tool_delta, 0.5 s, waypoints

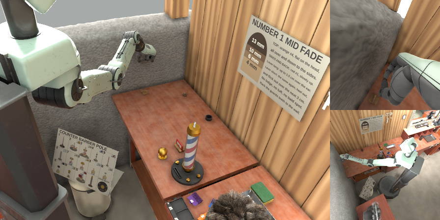R -86 835 1467, -16 95 26, 85 0 53, 2, tips 22 39 128, 24 68 131, 8 53 81, -13 50 72. Base. Camera 1836, 3 64 77, 100 -5 0

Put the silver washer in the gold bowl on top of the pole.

R520499428500500500498t500502499i500496499m500500499r500500500 B500500500
